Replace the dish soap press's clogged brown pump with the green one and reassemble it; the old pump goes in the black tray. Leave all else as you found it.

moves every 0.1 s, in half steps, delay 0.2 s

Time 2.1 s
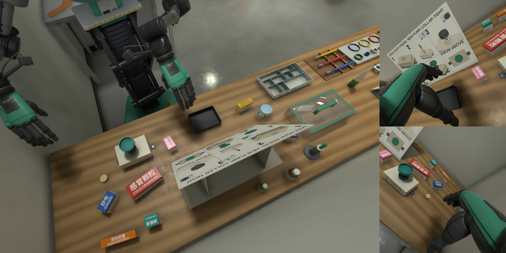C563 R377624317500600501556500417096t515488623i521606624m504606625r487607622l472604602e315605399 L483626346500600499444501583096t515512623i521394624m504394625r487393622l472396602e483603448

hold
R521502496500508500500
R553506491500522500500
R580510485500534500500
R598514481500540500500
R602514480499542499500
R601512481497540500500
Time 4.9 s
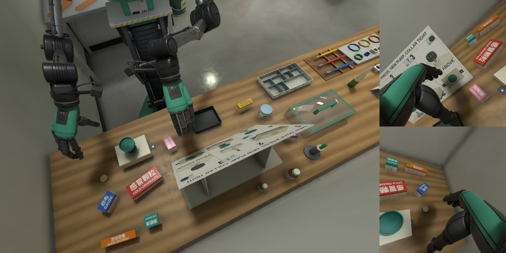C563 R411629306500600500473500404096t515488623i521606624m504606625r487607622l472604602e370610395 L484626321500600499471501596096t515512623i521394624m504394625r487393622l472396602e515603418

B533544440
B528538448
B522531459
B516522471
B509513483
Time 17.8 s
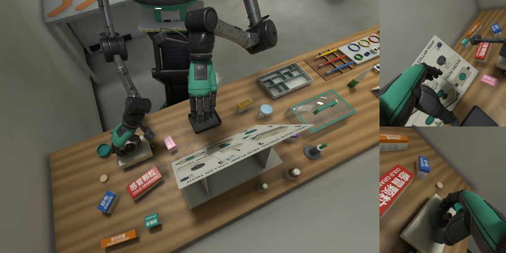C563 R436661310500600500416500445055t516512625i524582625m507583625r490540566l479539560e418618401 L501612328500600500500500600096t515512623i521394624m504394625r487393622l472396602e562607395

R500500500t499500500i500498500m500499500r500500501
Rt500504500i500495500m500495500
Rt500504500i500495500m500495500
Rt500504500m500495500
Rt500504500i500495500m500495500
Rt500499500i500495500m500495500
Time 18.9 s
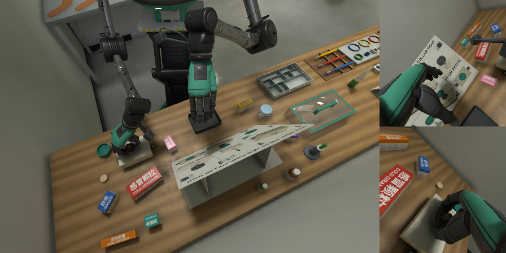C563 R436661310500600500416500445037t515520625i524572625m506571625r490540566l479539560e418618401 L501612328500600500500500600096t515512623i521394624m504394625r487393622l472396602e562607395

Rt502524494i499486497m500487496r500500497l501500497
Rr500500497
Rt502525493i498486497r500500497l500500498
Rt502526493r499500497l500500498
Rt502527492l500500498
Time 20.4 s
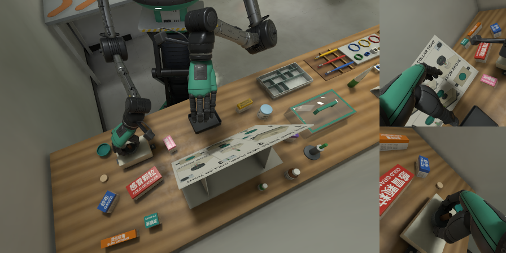C563 R436661311500600500416500445033t515522624i523571625m506570625r490542556l478541551e418618401 L501612328500600500500500600096t515512623i521394624m504394625r487393622l472396602e562607395

R500500500501454499500
R500500500501440499500
R501500499501422499500
R501500499501410499500t504531490i498483495m500485494
R501500499500404500500
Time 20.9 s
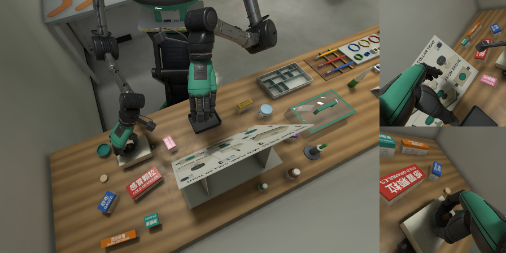C563 R436661310500600500439500421033t515522624i523571625m506570625r490543556l478542551e407618404 L501612328500600500500500600096t515512623i521394624m504394625r487393622l472396602e562607395

R500500500500402500500
R500500500501402499500
R500500500501404499500
R500500500501404499500
R499500499501404499500
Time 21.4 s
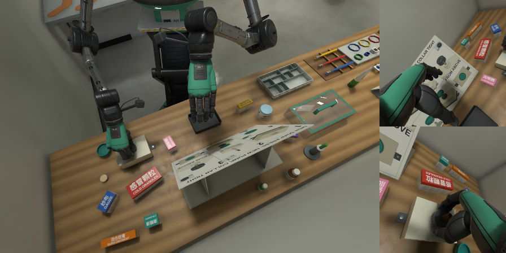C563 R436661310499600500522500403033t515522624i523571625m506570625r490543556l478542551e387611407 L501612328500600500500500600096t515512623i521394624m504394625r487393622l472396602e562607395

R499500499503404500500e510474452
R497500500503402500500
R499500501503402500500
R499500501501402499500t501531489
R497500503503402500500
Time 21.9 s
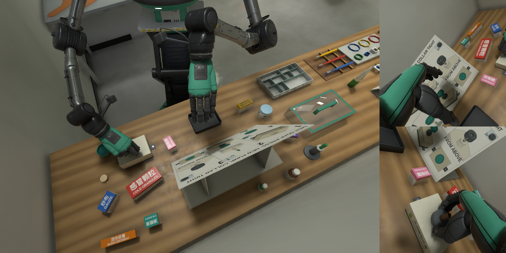C563 R436661310499600500590500456033t517522624i523571625m506569625r490543556l478542551e385602396 L501612328500600500500500600096t515512623i521394624m504394625r487393622l472396602e562607395

R497500503503416500500
R497498503501452501500
hold
Rt500531490i499481495
hold
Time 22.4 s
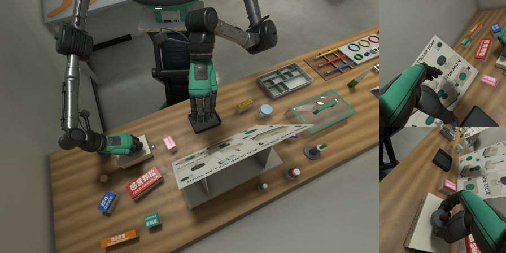C563 R436661310501600499596499528033t516523624i523572625m506570625r490544556l478542551e400593379 L501612327500600500500500600096t515512623i521394624m504394625r487393622l472396602e562607394

R499498501t500519495i499489497m500490497
R501494501t502503500i499498500m500498500
R501492501t502499500i499501500m499500500
R501494501t502499500i499502500m500501500
R501496501501518501500t501499500i499502500m500501500
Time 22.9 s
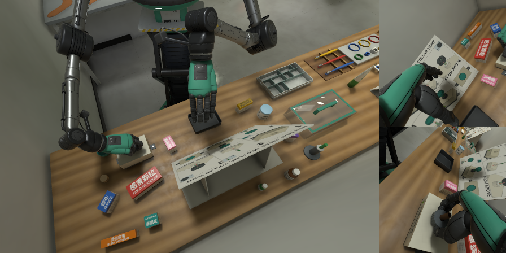C563 R437661310501600499596500529035t514522624i524572625m506571625r490544556l478542551e400593379 L501612328500600500500500600096t515512623i521394624m504394625r487393622l472396602e562607394

R501500501500560500500t501498500i499503500m500502500
R500502503500594500500t500493499i500507500m500507499r500498502l500499502
R497500503500608500500t500493500i500505500m500506500r500499504l500499503
R499500501499610499500t499496500i501502500r500498507l501497504
R504500502497606497500l501499505e467534573
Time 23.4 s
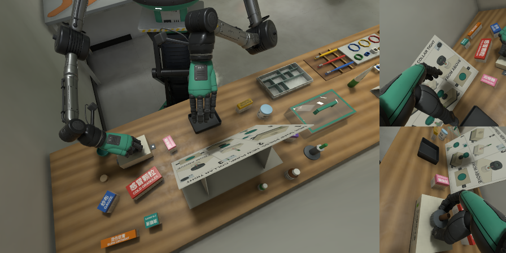C563 R436660310499600500600501491044t516517624i523577625m506575625r490543556l478541551e391599388 L501612327500600500500500600096t515512623i521394624m504394625r487393622l472396602e562607394

R504500502497604500500t500501500m500501500r499500504e500546566
R500500500499606501500r500500502l500500503
R500502500497608500500t500501500r500500502
R500500500497608500500l500500502
R500500500499610501500r500499501
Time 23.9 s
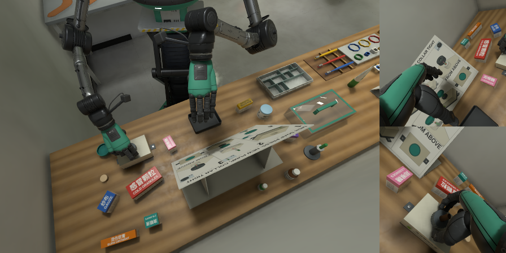C563 R436660310500600501547501412051t515513624i524579625m506579625r490541564l479539558e385609406 L501612328500600500500500600096t515512623i521394624m504394625r487393622l472396602e562607395

R501500501499612501500r500499501
R501500501499612501500
R503502503500612503500e584498452
R501500501500602503500e566482442
R500498500500562503500
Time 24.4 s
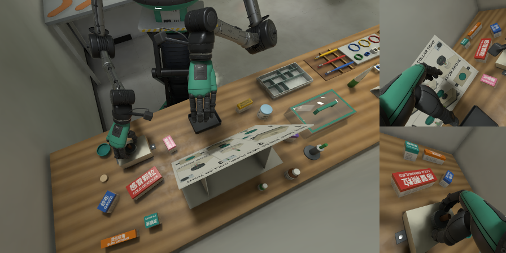C563 R436660310502600500451501413050t515514624i524579625m506580625r490540566l478539559e406619407 L501612328500600500500500600096t515512623i521394624m504394625r487393622l472396602e562607395

R501498501
R500498503501504501500
hold
Rt500504500i500496500m500496500
Rt500509500i500491500m500491500
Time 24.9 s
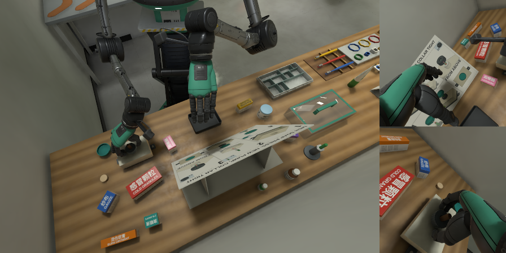C563 R436660310500600500416500445050t515514624i524579625m506580625r490540566l478539559e415617400 L501612328500600500500500600096t515512623i521394624m504394625r487393622l472396602e562607395

R500500500500498500500t500504500i500498500m500498500
Rt501515497i499493499m500493498r500500498l501500498
R499500501500498500500t500503500i500499500m500499500r500500501l501500500
Rt500504499i500497499m500497499r500500501
R499500499501488501500t501516496i499491498m500492497r500500499l500500499e483498500
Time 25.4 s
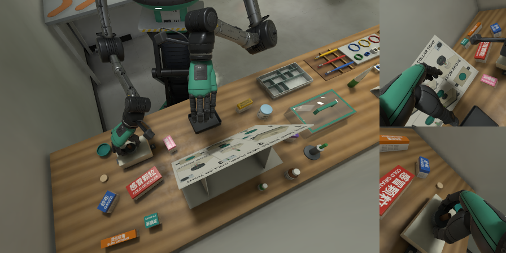C563 R436660311500600500417500445037t516521624i524573625m506574625r490540565l479539559e415617400 L501612328500600500500500600096t515512623i521394624m504394625r487393622l472396602e562607395

R499500499501450501500t502528491i498486496m500486495r500500497l500500497
R499500499501412499500t502531490i498485496m500486495e409498532
R499500499501392499500t502531490i498485497m500486496r500500497l501500497
R499500499501388499500r500500497
R499500499500390500500m499486496r500500497l500501498
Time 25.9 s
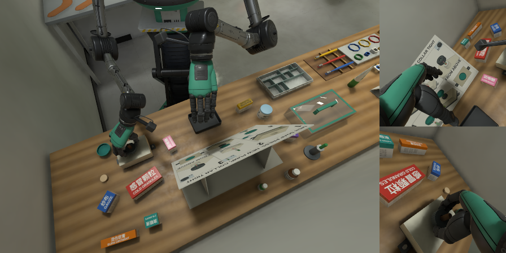C563 R436660310500600501440500420034t516523624i524571625m506571624r490540563l479539557e405617403 L501612328500600500500500600096t515512623i521394624m504394625r487393622l472396602e562607395

R499500499501390499500t502529491i499486497m499487496r500500497l500500498
R499500499501394499500t501527492i499488497m500488497l500500498
R499500499500398497500t501524493i499489497m500490497r500501497l500501498
R499500499500400497500t501522494i499491498m500491497 L500500500
R499500499501400499500t501520495i499492498m500492498l500501499
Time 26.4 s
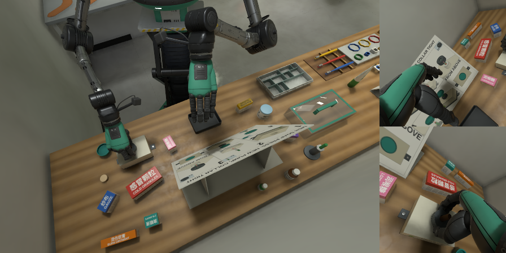C563 R436660310499600501536501407034t516522624i524570625m506571625r490540559l479540553e383608405 L501612328500600500500500600096t515512623i521394624m504394625r487393622l472396602e562607395

R500498500501396499500t500519495r499501499l500501499
R501498499501392499500t500520495i499491498
R501498499501390499500t500521494i499490498m500491497r500502499
R503498500503392500500t500523494i499489498m500490497
R503496500503422500500t500524494
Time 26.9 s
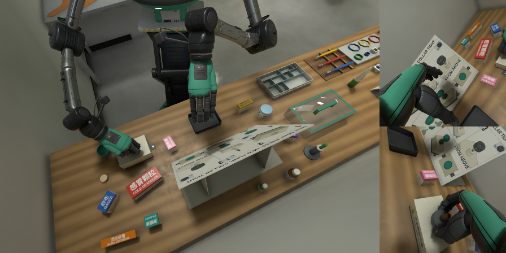C563 R436660310499600500597501474034t516522624i524571625m506571625r490541557l478542551e386599392 L501612328500600500500500600096t515512623i521394624m504394625r487393622l472396602e562607395

R501496501501464499500t500525493m499489497
Rt501524493m499490497
Rt501522494
Rt501520495i498491498m500491497
Rt500509498i499496499m500496499
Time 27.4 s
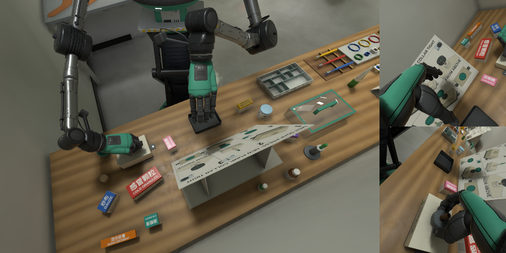C563 R436660310501600500596499529034t515522624i524571625m506572625r490543556l478542551e399593379 L501612328500600500500500600096t515512623i521394624m504394625r487393622l472396602e562607395

Rt500499500i501500500m500501500
Ri501501500
R500498500499504501500t500499500i500502500m500502500
R500500500499534501500t500499500i500503500m500502500
R500502500500576500500t500497500i500504500m500504500
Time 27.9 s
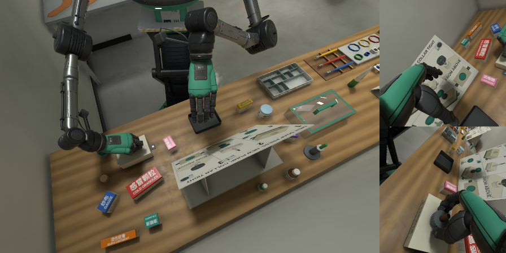C563 R437660310500600500596499529038t515519624i525572625m506573625r490543556l478542551e400592379 L501612328500600500500500600096t515512623i521394624m504394625r487393622l472396602e562607395

R497502500500602500500t500494500i500506500m500506500r500500503l501498502
R496500501500610500500t500496500i499505500m500504500r500499504l500498505e425526580
R500500503497608500500r500498507l500499504e446526574
R504500502497606500500r499499504l500499503e486546572
R503500500497606500500r499500503l500500502e514556564
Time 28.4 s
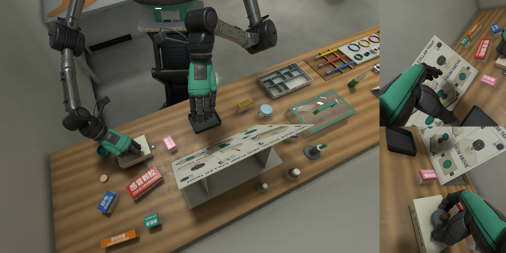C563 R436660310499600501589501454050t515514624i524579625m506579625r490542560l478540554e385600393 L501612328500600500500500600096t515512623i521394624m504394625r487393622l472396602e562607395

R499500499497606500500r500500502
R499500499497606500500r500500502l500500502
R500500500497608500500r500500502
R500500500499610501500l501500502
R500500500500612503500r500499501
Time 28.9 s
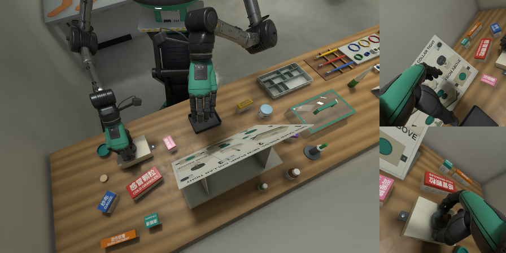C563 R436660310501600501512501401050t515514624i524579625m506579625r490541565l478539558e388612407 L501612328500600500500500600096t515512623i521394624m504394625r487393622l472396602e562607395

R501500501500612503500e595514467
R501498501500612503500e578490445
R499498501498586504500
R499498501501544504500
hold
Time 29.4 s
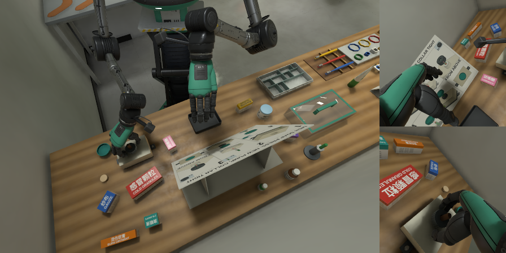C563 R436660310501600500423501436050t515514624i524579625m506579625r490540566l479539559e410618402 L501612328500600500500500600096t515512623i521394624m504394625r487393622l472396602e562607395

hold
hold
hold
Rt500506500i500494500m500495500
R500500500500498500500t500511500i500489500m500490500
Rt500508499i500496499m500496499r500500499
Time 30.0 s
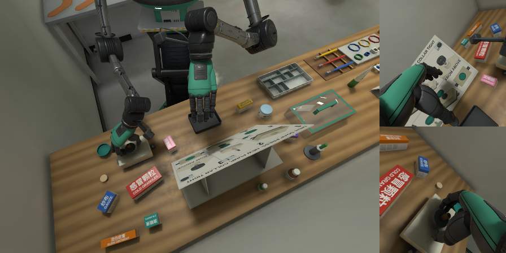C563 R436660311500600501416500445050t515514624i524579625m506579625r490540566l479539559e415616399 L501612328500600500500500600096t515512623i521394624m504394625r487393622l472396602e562607395

R500500500t499500500i500499500m500499500r500500501
Rt500506499i499495499m500497499r500501500
R500498500500490500500t501519496i499488498m500490498r500501498l500500498
R499500499500454500500t503530490i498483496m500485495r500500497e450502520
R499500499500414500500t503532490i498483496m500485495r500500497l501500497
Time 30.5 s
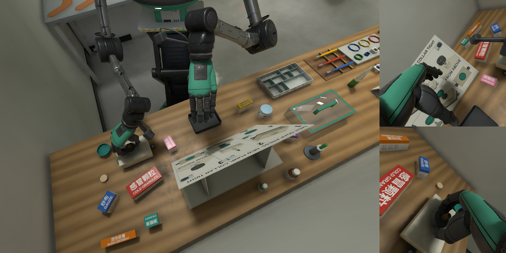C563 R436660311500600501417500445037t515521624i524573625m506572625r490540566l479540559e414616399 L501612328500600500500500600096t515512623i521394624m504394625r487393622l472396602e562607395

R499500499500394500500i498483496r500500497
R499500499501390499500t503531490i498484496r500500497l501501498
R500500500501388499500t503528491i498486496m500488496r500500497l500500498e405464514
R501500499501390499500t502525493i498487497m500489497r500500497l500500498
R500500500501394499500t502522494i499489497m500491497l500500498
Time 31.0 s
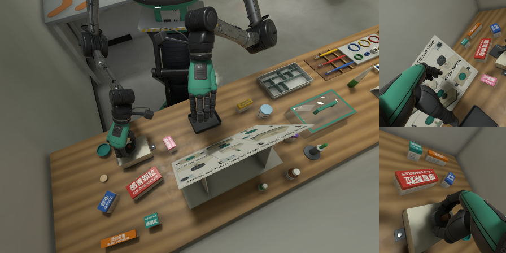C563 R436660310500600501475501403033t515522624i524571625m506570625r490541562l479540556e395615406 L501612328500600500500500600096t515512623i521394624m504394625r487393622l472396602e562607395

R500500500501398499500t502520495i499490498m500492498r500501497l500501498
R500500500501400499500t502518496l500501498
R500500500501400499500i499491498m500492498
R500498500501398499500t501517496r500501499l500501499
R500498500501394499500t501518496m500493498l500501499
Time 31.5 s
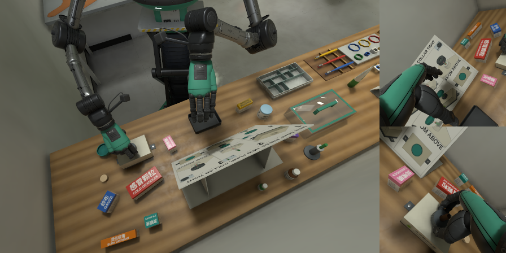C563 R436660310499600501566501425034t515522624i524571625m506570625r490541557l479541552e380603401 L501612328500600500500500600096t515512623i521394624m504394625r487393622l472396602e562607395

R501498501501390499500i498490498r499501499
R501498501501390499500t501519495m500492497r499501499
R501496501500418500500
R501496501500462500500t501520495
Rt501521495i499489498m501492498
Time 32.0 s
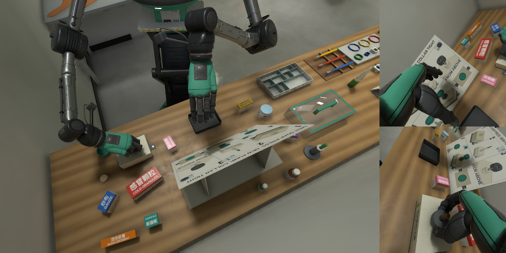C563 R437660310500600500599500512034t516522624i524571625m505570625r490542556l478542551e394595382 L501612328500600500500500600096t515512623i521394624m504394625r487393622l472396602e562607395

Rt501522494
R500498503500500500500m500491497
hold
hold
hold
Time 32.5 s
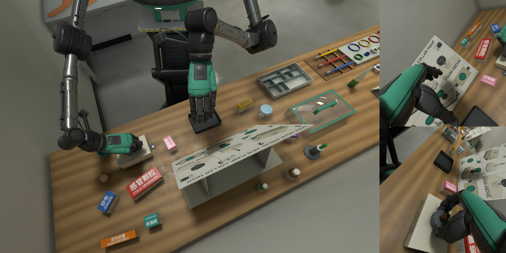C563 R437660310501600500596499529034t515522624i524571626m506570625r490543556l478542551e400592378 L501612328500600500500500600096t515512623i521394624m504394625r487393622l472396602e562607395

hold
R501498501t501512498i499494499m500495499
R503498500500502503500t500501500i500499500m500499500
Rt500499500i500501500m500501500
R500498500499510501500t500499500i500502500m500502500
R499500499499546501500t500499500i500503500m500503500
R497502500499586501500t500499500i500503500m500503500
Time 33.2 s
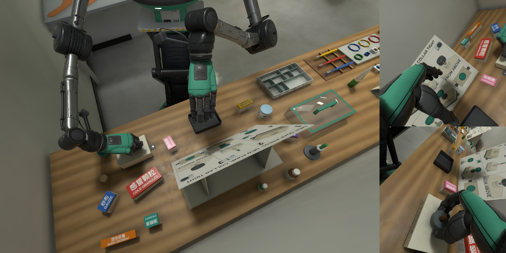C563 R437659310500600501596500529037t515519625i524572626m505571625r490543556l478542551e400592378 L501612328500600500500500600096t515512623i521394624m504394625r487393622l472396602e562607395

R496502501499606499500t501495500i500507500m500506500r500498502l500499501
R497500503497610497500i500505500m500506500r500498506l501498505
R501498501497608500500m501504500r500500505l500499503e459534576
R503500500497606500500t500499500r500500503l501499505e494550569
R501500499497606500500r500500502l501499504
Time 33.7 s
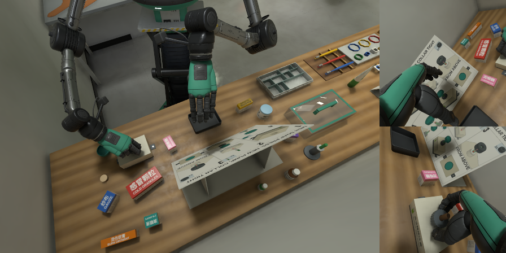C563 R436660310499600501591501458048t515515625i524579626m506578625r490541558l478541553e384600394 L501612328500600500500500600096t515512623i521394624m504394625r487393622l472396602e562607395

R500500500497606500500t500501500r500500502e536550543
R499498499497606500500r500500502l500500502
R500500500497610500500r500500502
R500500500497612503500r500500502l500500501
R500498500498612504500
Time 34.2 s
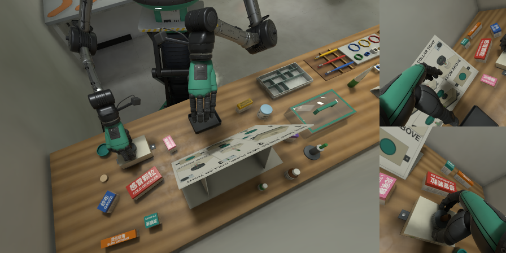C563 R436660310501600501516501401050t515514625i524579626m506579625r490541563l479539558e389613408 L501612328500600500500500600096t515512623i521394624m504394625r487393622l472396602e562607395

R501498501500612503500r500499501e586504459
R501498501499608501500r500499501e569484442
R499498501498574504500
R499498501500532503500
hold
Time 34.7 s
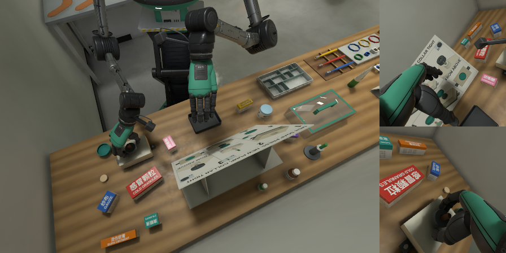C563 R436660310501600500425501434050t515514625i524579626m506579625r490540566l478539559e411617402 L501612328500600500500500600096t515512623i521394624m504394625r487393622l472396602e562607395

hold
hold
R501500499
Rt500505500i499495500m500496500
Rt500510500m500490500
